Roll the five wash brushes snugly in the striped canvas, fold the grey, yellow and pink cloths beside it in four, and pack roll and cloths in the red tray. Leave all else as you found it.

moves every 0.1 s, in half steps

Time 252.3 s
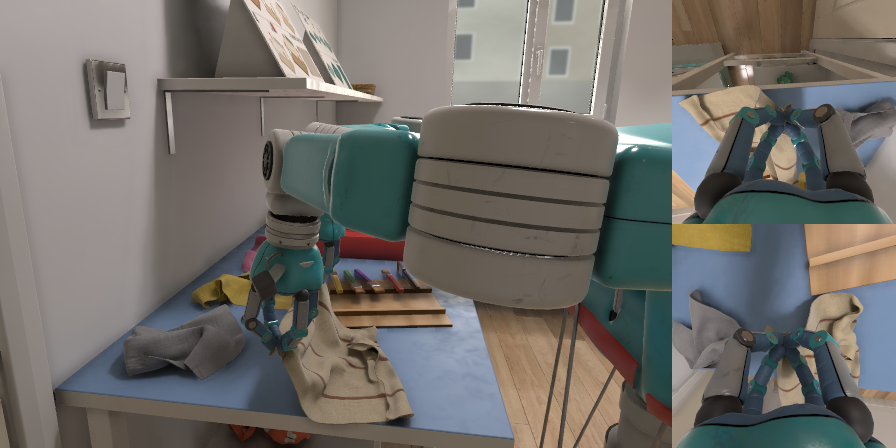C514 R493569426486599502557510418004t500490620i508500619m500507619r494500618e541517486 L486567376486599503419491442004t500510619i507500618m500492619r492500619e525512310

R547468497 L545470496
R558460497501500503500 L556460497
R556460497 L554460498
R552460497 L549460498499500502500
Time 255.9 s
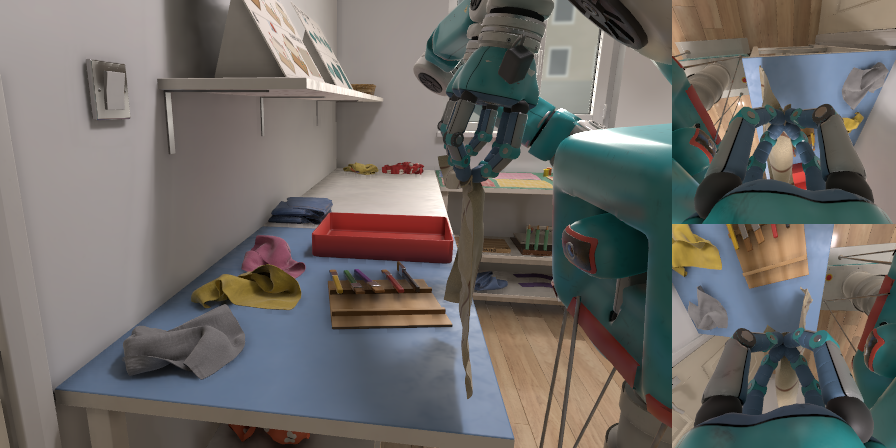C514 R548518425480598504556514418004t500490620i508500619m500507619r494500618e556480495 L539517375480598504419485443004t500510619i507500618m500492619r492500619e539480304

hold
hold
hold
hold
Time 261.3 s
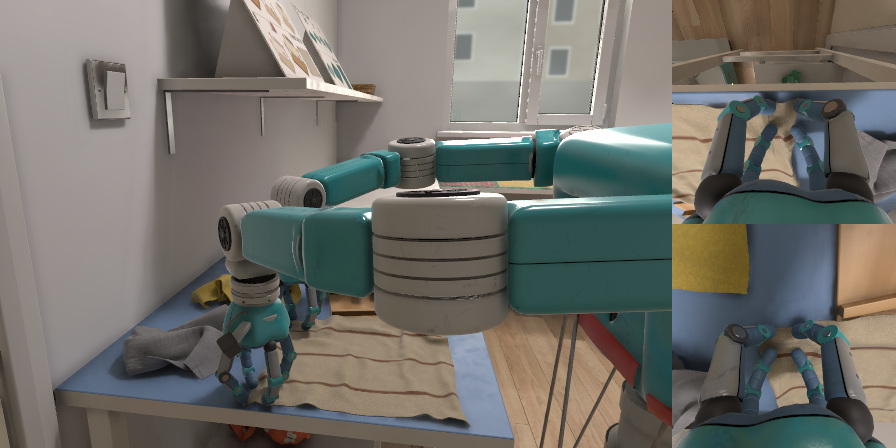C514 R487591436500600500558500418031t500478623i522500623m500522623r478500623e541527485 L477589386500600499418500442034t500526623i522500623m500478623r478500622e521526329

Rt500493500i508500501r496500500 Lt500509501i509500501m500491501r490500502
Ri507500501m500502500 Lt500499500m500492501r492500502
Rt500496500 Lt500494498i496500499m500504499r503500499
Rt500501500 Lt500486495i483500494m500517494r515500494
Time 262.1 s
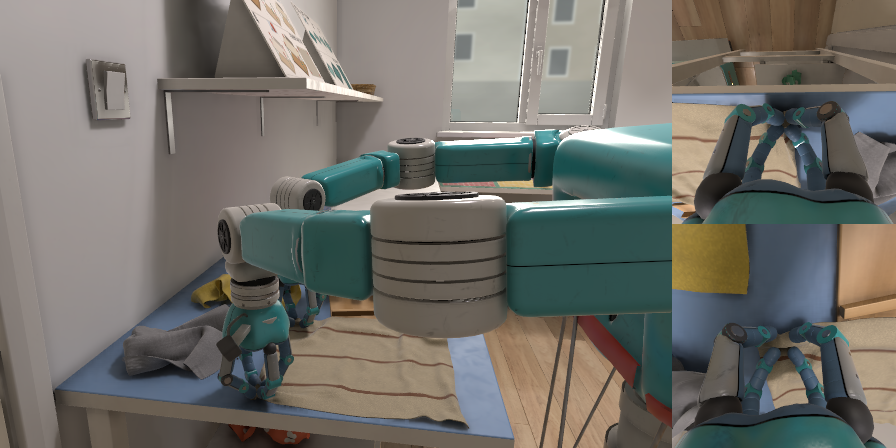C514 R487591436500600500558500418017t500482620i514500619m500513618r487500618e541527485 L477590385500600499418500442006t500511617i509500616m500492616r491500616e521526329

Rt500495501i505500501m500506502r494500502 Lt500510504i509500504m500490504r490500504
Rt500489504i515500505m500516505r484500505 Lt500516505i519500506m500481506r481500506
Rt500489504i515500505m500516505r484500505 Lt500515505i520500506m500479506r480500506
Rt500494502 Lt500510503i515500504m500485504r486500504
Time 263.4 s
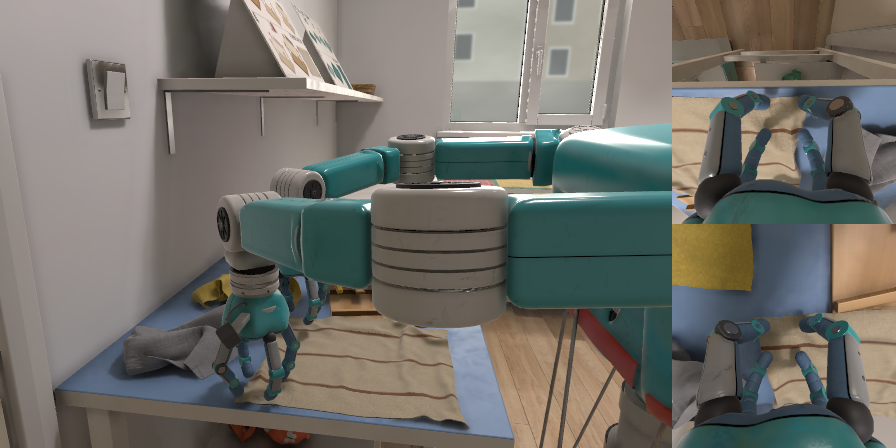C514 R487586436500600500558500418044t500471623i531500624m500529623r471500623e541526486 L478585386500600499418500442047t500529623i529500623m500469624r467500624e521524329

R515440515502496501500t500505499i493500498m500494498r506500498 L511440490m500501500r501500499
R528440530502492501500t500502500i496500500m500498500r502500500e515460546 L522438481t500504500i504500500m500498499r500500499
R540450544500490500500t500505499i492500498m500493498r507500498 L534444469
R545460551500490500500t500501501i499500501m500500501r500500501 L540452463t500504500i504500500m500496500r497500500
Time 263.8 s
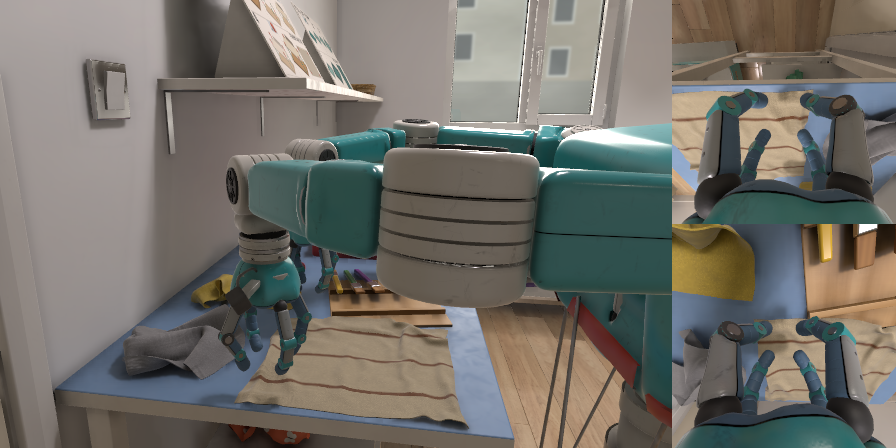C514 R493575444499600500562501422036t500475623i525500623m500524622r476500622e543518494 L483573381500600499418500442052t500532623i532500623m500467623r467500623e522517322

R550472555500490500500t500503499i495500499m500496499r504500499 L547462459t500503500
R552480556500490500500t500499500i501500500m500501501r499500501 L550468457t500504500i504500500m500496500r496500500e517470437
R553488558500490500500t500499500i500500501 L551474455t500503500i504500500e519474438
R553490558500490500500t500499501i500500501 L553478456t500504500i504500500m500496500r496500500
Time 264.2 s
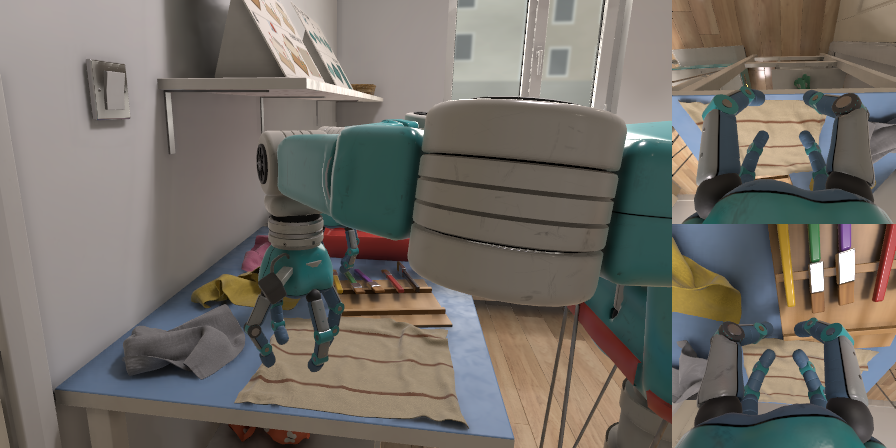C514 R504572456499600500568501427036t500475623i525500623m500524623r476500623e551515509 L493567372500600500418499442059t500537623i536500623m500464623r464500623e525511309

R555500559501490498500t500504499i494500498m500495498r505500498 L555486455t500503500i504500500m500496500r496500500
R553496558501490498500t500503500i498500500m500499500r501500500 L553482454t500504500i504500500m500496500r496500500
R555500559500490500500t500505498i492500497m500492498r508500498 L556486453t500504500i504500500m500496500r496500500
R548502554500490500500t500500501i501500501m500501501r499500501 L552488457
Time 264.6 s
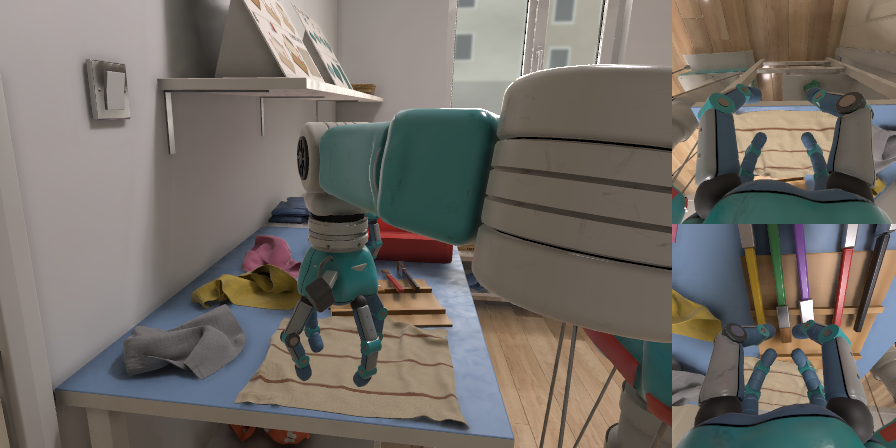C514 R515572469499600500573500432028t500479622i520500622m500520622r480500622e561515523 L504565362500600499418499442068t500541623i540500623m500460623r460500623e531509296

R531502534i502500501 L533494475
L513498490
hold
hold
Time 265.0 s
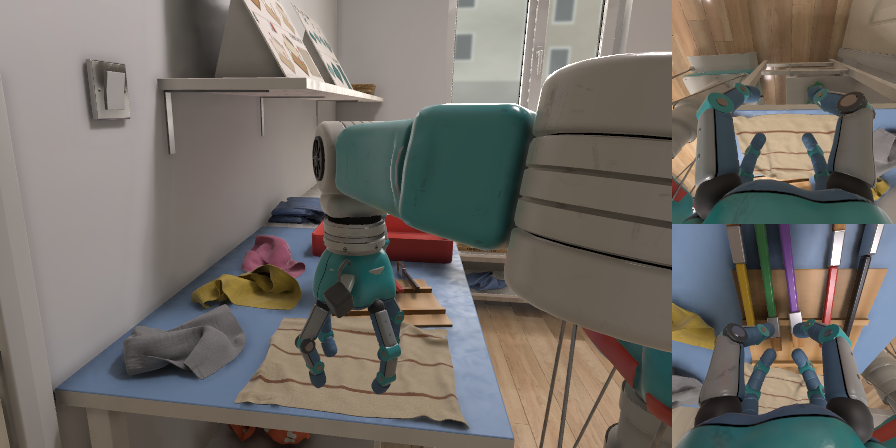C514 R517573471500600500574500433032t500477623i522500623m500522623r478500623e565515526 L507565360500600499418500442070t500542623i541500623m500458623r459500623e533508292

R525498513498500490500 L502496501
R550500526497498481500t500501500i499500500
R560502533497498477500e529494524
R559506530495498476500e527498523
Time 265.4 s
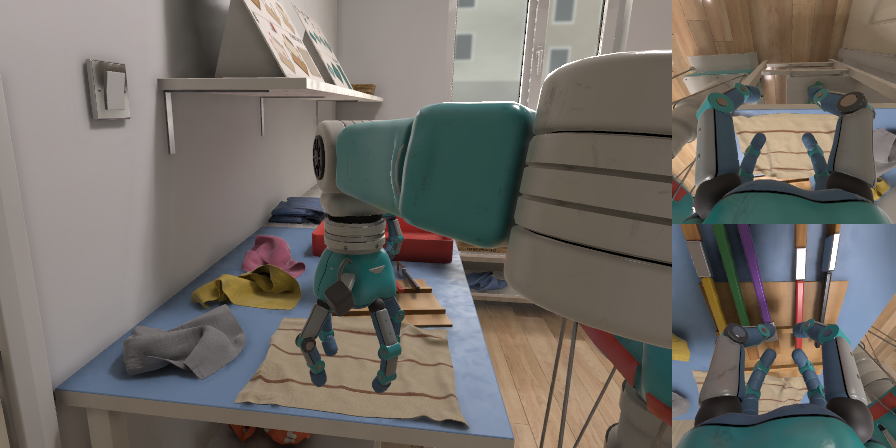C514 R527573477513599498574489434031t500478623i522500623m500522623r478500623e569514530 L507564360500600499418500442070t500542623i541500623m500458623r459500623e533508292

R556514527495498476500m500499500r501500500e524504519
R554524526496498474500t500501500i499500500r501500500e519508515
R547534523496498474500e513514510
R538540519496500479500e509524509
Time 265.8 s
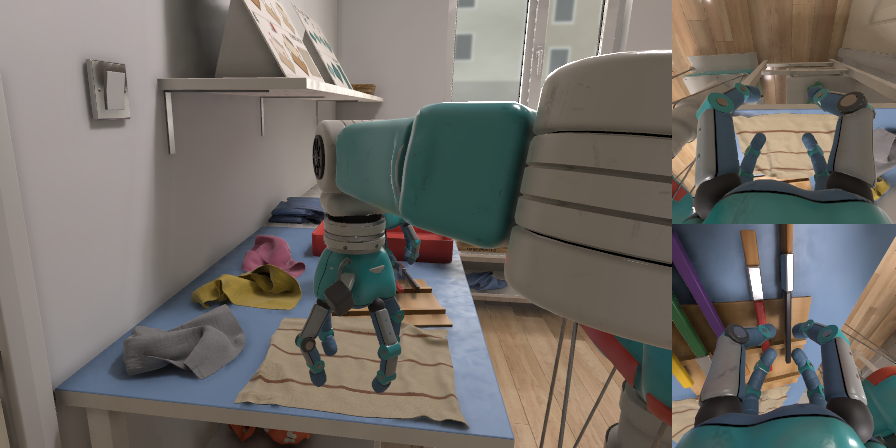C514 R538579482531595495572473435029t500479623i521500623m500522623r478500623e574516533 L507564360500600499418500442070t500542623i541500623m500458623r459500623e533508292

R521526512498500486500e503520503
R509508504e498506499
Re500496500
R503498499
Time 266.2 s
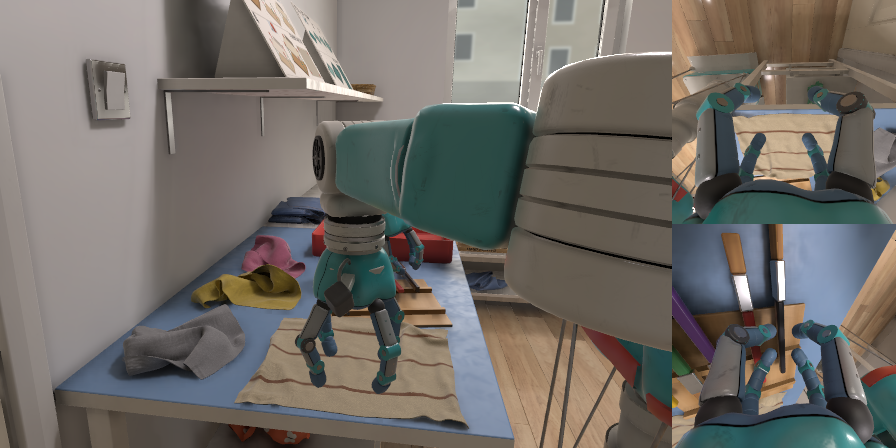C514 R540582483535593494570470436029t500479623i521500623m500521623r479500623e574518534 L507565360500600499418500442070t500542623i541500623m500458623r459500623e533508292

hold
R503506499500500504500
R503512499500500509500t500501500i499500500
R504516500500500511500t500501500m500499500r501500500
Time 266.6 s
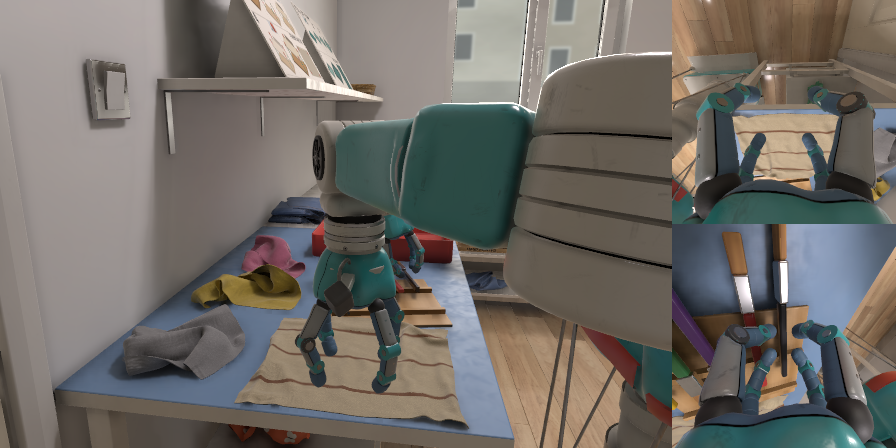C514 R540584483531595495572473436029t500480623i521500623m500521623r479500623e575518534 L507565360500600499418500442070t500542623i541500623m500458623r459500623e533508292

R505516498500500511500m500501500r499500500
R505516498498500510500m500499500r501500500
R505514498498500510500
R504508500
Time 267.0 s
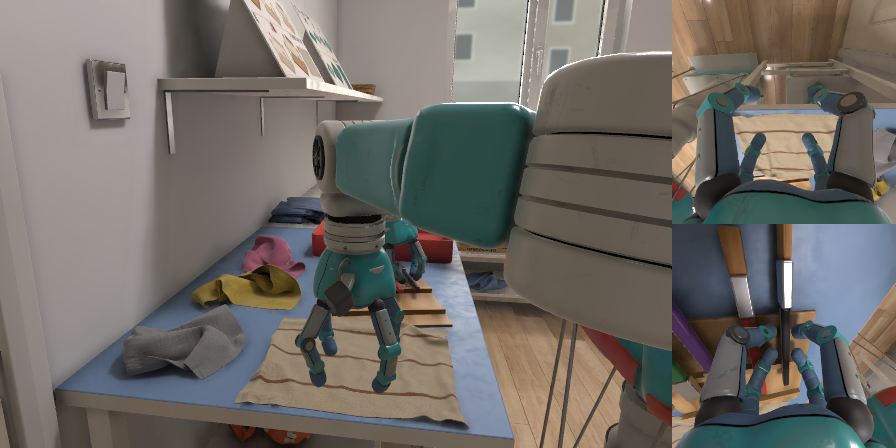C514 R541588482524597493573477436027t500480623i520500623m500521623r481500622e578519536 L507564360500600499418500442070t500542623i541500623m500458623r459500623e533508292

hold
Rr499500501
Rt500505500i496500500m500497500r502500501
Ri495500500m500496500r503500501
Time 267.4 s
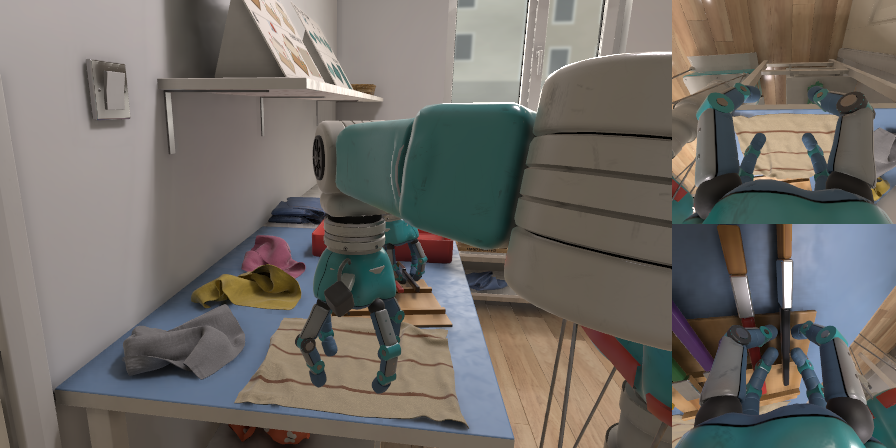C514 R541588482524597493573477436024t500482623i519500623m500520623r481500623e578519536 L507565360500600499418500442070t500542623i541500623m500458623r459500623e533508292

Rt500505500i495500500r504500501
Rt500505500i495500500m500496500r505500500
Rt500505500i495500500m500496500r505500500
Rt500500499i499500500m500496500r505500500
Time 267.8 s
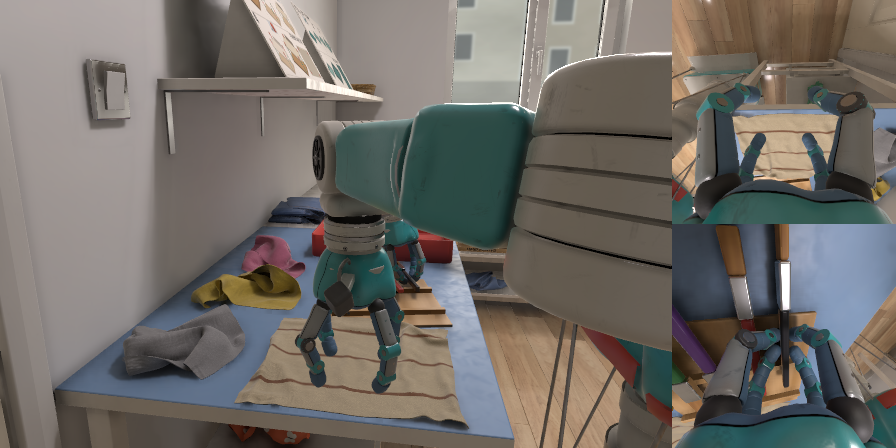C514 R541588483524597493573477436016t500487624i515500624m500516623r486500623e578519536 L507565360500600499418500442070t500542623i541500623m500458623r459500623e533508292

Rt500499499m500501500r505500500
Rt500504499i495500498m500497499r503500499
Rt500508498i490500496m500492497r507500496
Rt500511496i485500493m500487494r511500493
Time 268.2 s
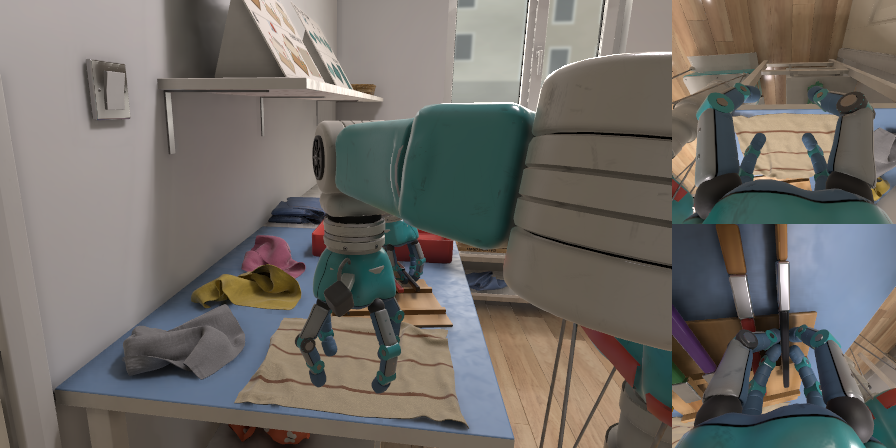C514 R541588483525597493573477436014t500488624i514500623m500515623r488500623e578519536 L507565360500600499418500442070t500542623i541500623m500458623r459500623e533508292

Rt500511494i485500492m500486493r513500492
hold
Rt500509495r511500494
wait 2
R498464484501504512500
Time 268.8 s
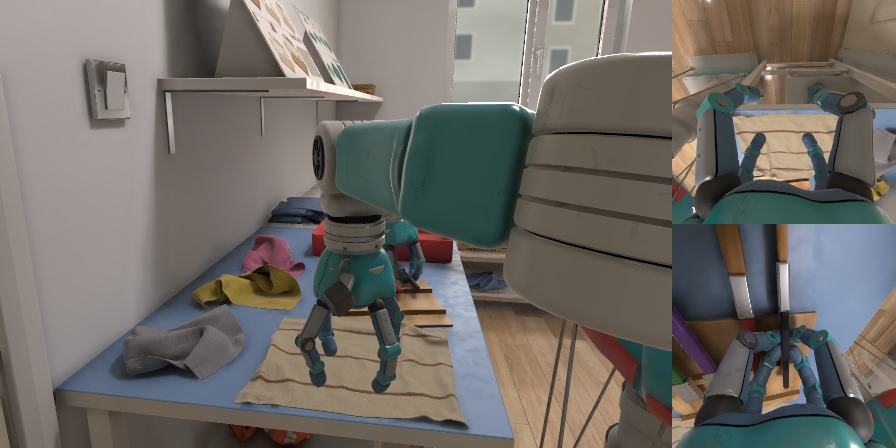C514 R541588482524597493573478436012t500489623i513500623m500514623r489500622e578519536 L507565360500600499418500442070t500542623i541500623m500458623r459500623e533508292

R495432463505506524500
R492430439505508528500
R488446424503508528500
R484462414503508528500
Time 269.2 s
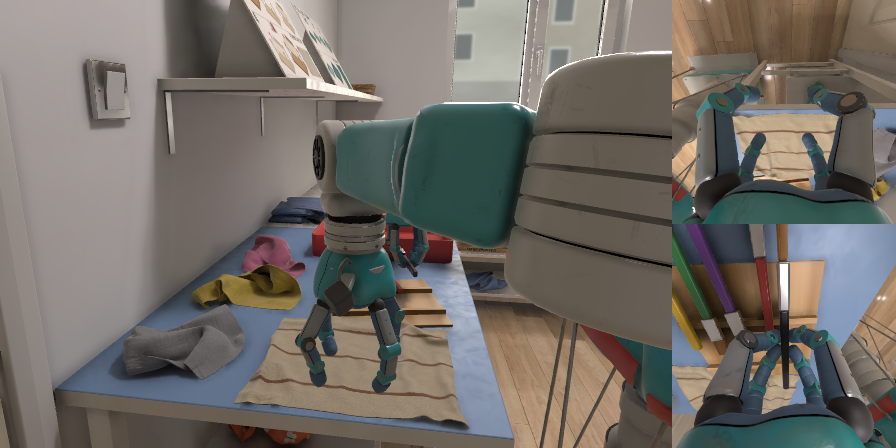C514 R537575469503600496572495431012t500489623i513500623m500514623r489500622e575514534 L507565360500600499418500442070t500542623i541500623m500458623r459500623e533508292

R483472409503508528500
R482482407503508528500e433494444
R483488405503508528500
R483494405503508528500
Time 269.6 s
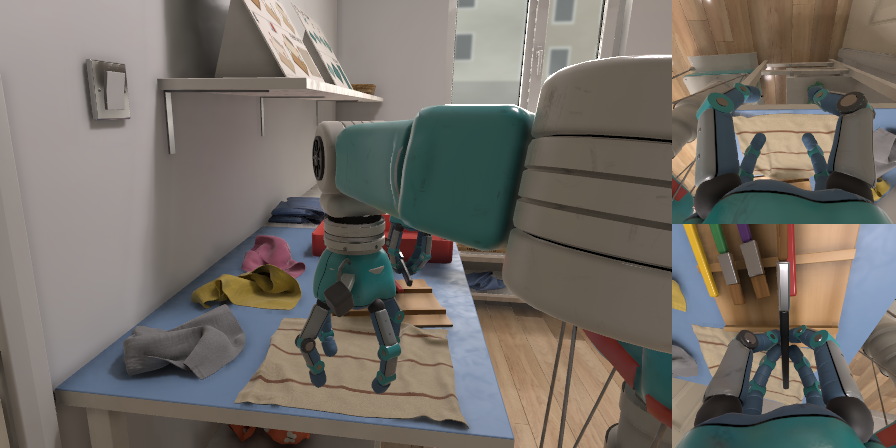C514 R533572449483598499568511427012t500489623i513500623m500514623r489500622e561513522 L507565360500600499418500442070t500542623i541500623m500458623r459500623e533509292

R483498405503508528500
R482504407505508528500
R483508405504508530500
R483512405502508529500
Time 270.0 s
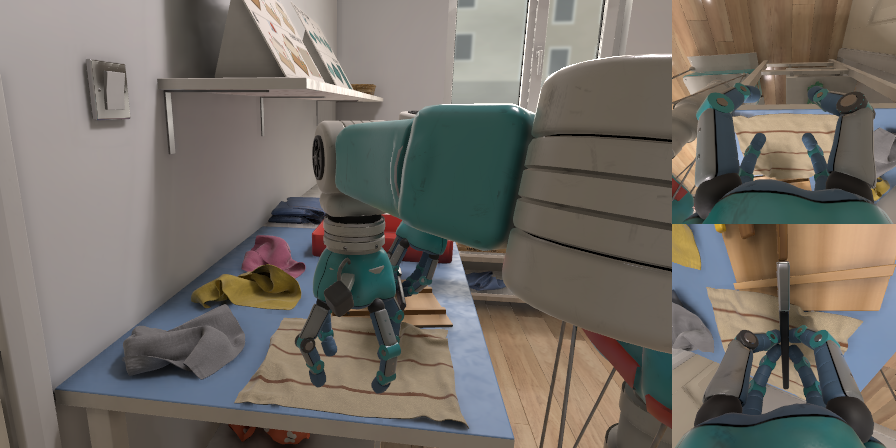C514 R529573428462592503559527424012t500489623i513500623m500514623r489500622e547514502 L507565360500600499418500442070t500542623i541500623m500458623r459500623e533508292

R484518408503508528500
R483524409503508528500
R484530412503508528500
R486542417503508528500i486499493m501488494r511499494
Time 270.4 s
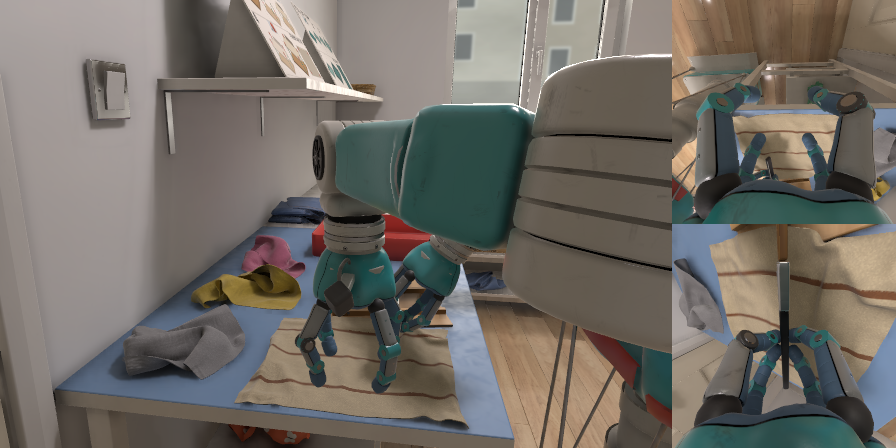C514 R525579409444583508548540422012t500489623i513500623m500514623r489500622e539519477 L507565360500600499418500442070t500542623i541500623m500458623r459500623e533509292

R489548427504508526500i486499493m501488494r511499494
R494532454502504516500i486499493m501488494r511499494
Ri486499493m501488494r511499494
R502498501499500502500i486499493m501488494r511499494
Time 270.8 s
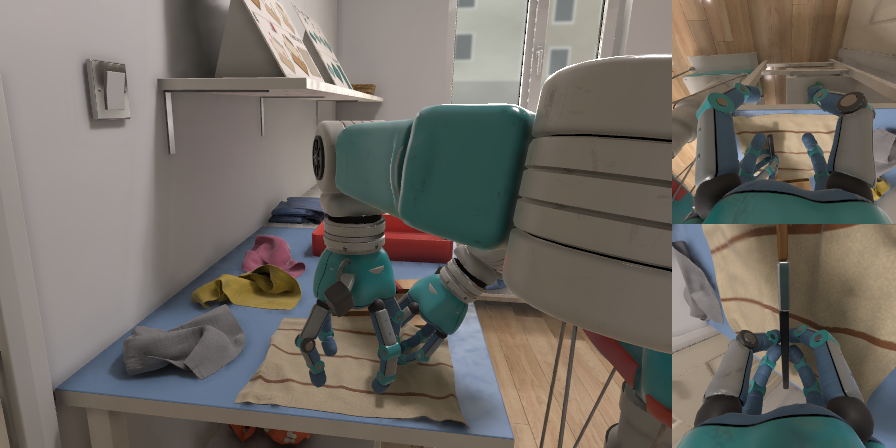C514 R523585401437577511541545421012t500489623i513500623m500514623r489500622e539524463 L507564360500600499418500442070t500542623i541500623m500458623r459500623e533509292

Ri486499493m502488494r511499494
Ri486499493m502488494r511499494
Ri486499493m502488494r511499494
R502500501500500504500i486499493m502488494r511499494
R503504499502500510500i486499493m502488494r511499494
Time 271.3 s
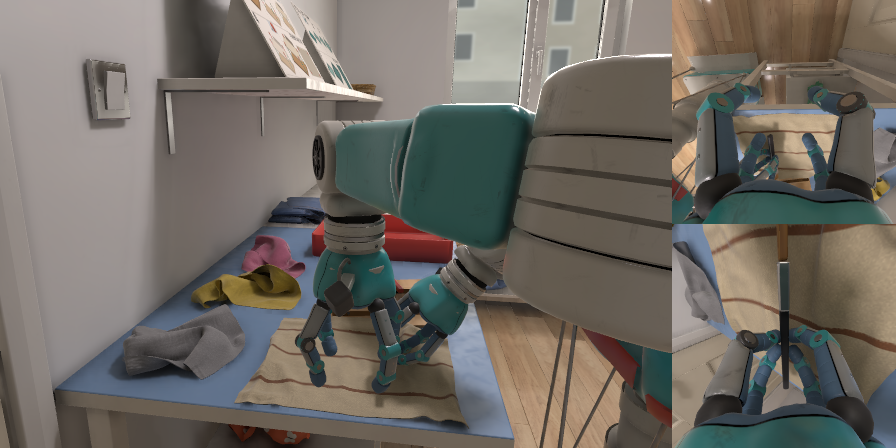C514 R523585402435576511541546421012t500489623i513500623m500514623r489500622e539524463 L507565360500600499418500442070t500542623i541500623m500458623r459500623e533509292

R503506499503500512500i486499493m502488494r511499494
R502506501503500512500i486499492m502488493r511499494
R503508499501500512500i486499492m502488493r511499494
R503506499501500512500t500507497i489499495m501491496r508499496
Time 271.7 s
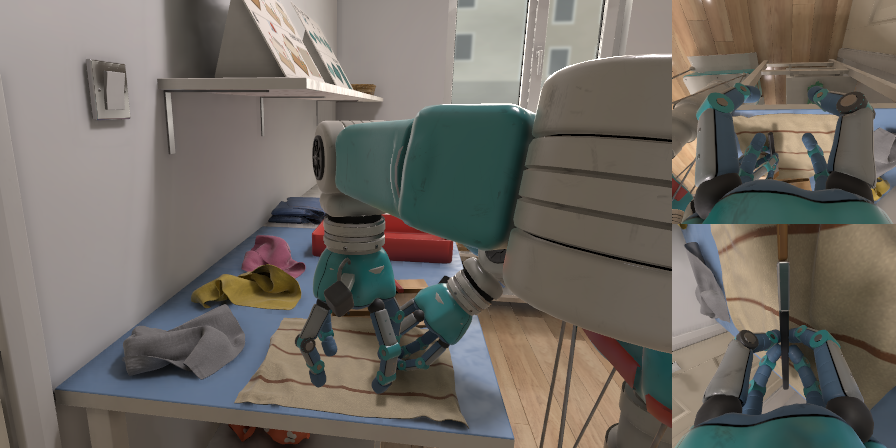C514 R523587401429569512537551422012t500489623i513500623m500514622r489500622e539525460 L507565360500600499418500442070t500542623i541500623m500458623r459500623e533509292

Rt500502499i497500499m501497499r503500499
Rt500499500i501500500m500501500r499500500
Rt500498500i502500500m500502500r498500500
Rt500497500i503500500m500503500r497500500
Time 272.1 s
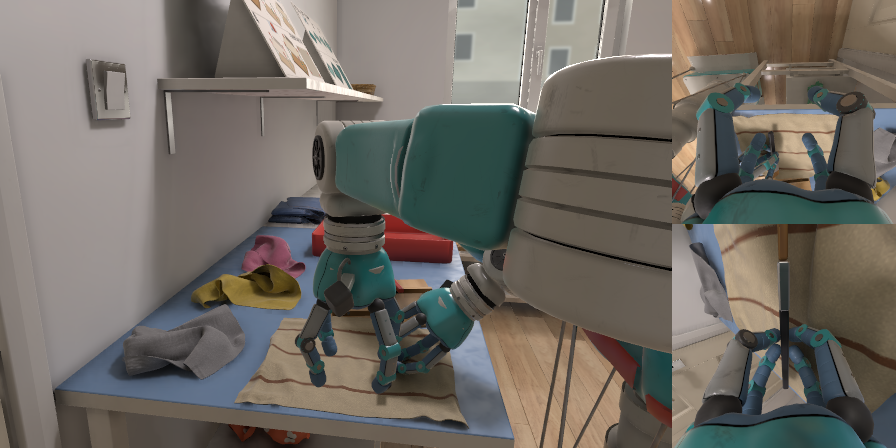C514 R523588401427567512535552422016t500487624i515500624m500515623r487500623e539526459 L507565360500600499418500442070t500542623i541500623m500458623r459500623e533509292

Rt500496500i504500500m500504500r496500500
Rt500494499i505500499m500506500r494500499
Rr495500500
Ri502500500m500502501
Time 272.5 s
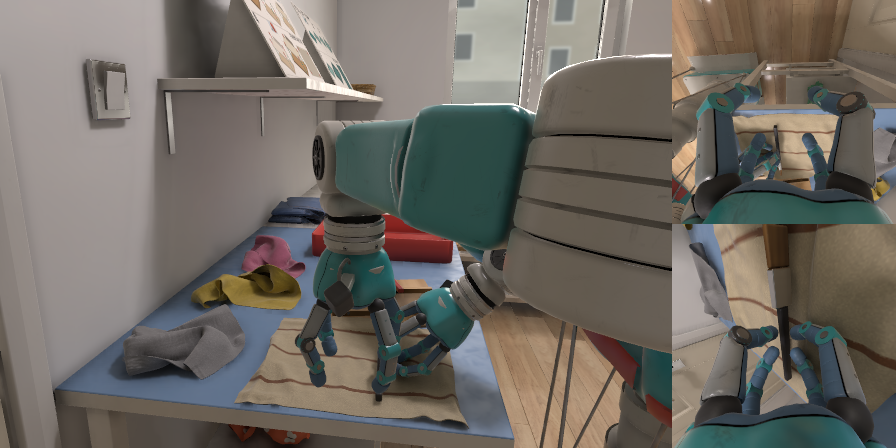C514 R523588401427567512535552422026t500481623i519500623m500520623r482500622e539526459 L507565360500600499418500442070t500542623i541500623m500458623r459500623e533509292

Rt500499500m500499500
hold
hold
R515466511499496488500
R528434526498492475500r499500500
